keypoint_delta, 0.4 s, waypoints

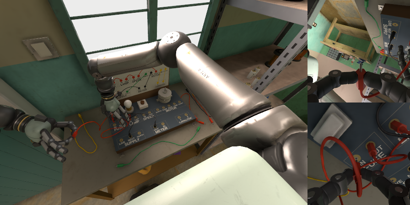R -220 562 367, -5 98 -17, 95 -1 -31, 5, tips 0 -15 144, 23 77 145, 0 8 146, -23 78 145. L -306 443 204, 89 45 -11, -5 33 94, 6, tips 0 15 129, 23 -78 145, 0 -8 131, -23 -78 145. Base. Head -24 49. Camera 660, 0 76 65, 100 0 0

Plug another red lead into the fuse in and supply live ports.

R500500500505500498495500502t500527485i500500500m500463473r500501500 L502500499500498495499502506t500483488i500500500m500525480r500499500 B500500500
